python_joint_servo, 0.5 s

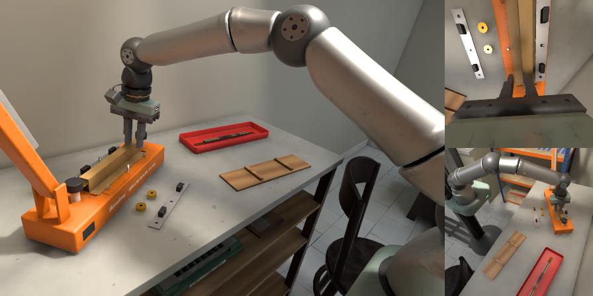R joints -1 57 23 57 -20 66 -99, 716 151 119, 5 3 -100, 85 52 6, 22. Torso joints 546. Base. Camera 107 484 465, 59 -67 -45, -70 -71 13
arm.servo_j([-0.026, 0.990, 0.405, 1.004, -0.349, 1.151, -1.733])
arm.gripper.move(0.022)
torso.move(0.546)
base.move(0.000, 0.000, 0.000)

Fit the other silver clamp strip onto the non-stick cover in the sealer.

arm.servo_j([0.110, 0.800, 0.396, 1.493, -0.354, 0.910, -1.723])
